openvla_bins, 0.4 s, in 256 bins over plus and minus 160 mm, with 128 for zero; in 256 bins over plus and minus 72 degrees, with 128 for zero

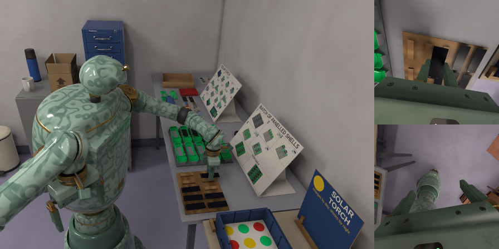R -278 231 718, -4 86 51, -64 37 -67, 110. L 104 227 1244, -5 86 51, 14 51 -85, 31. Base. Camera 895, 6 -86 -51

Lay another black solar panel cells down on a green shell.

128 128 128 128 128 128 255 93 81 196 126 163 148 58 128 128 128
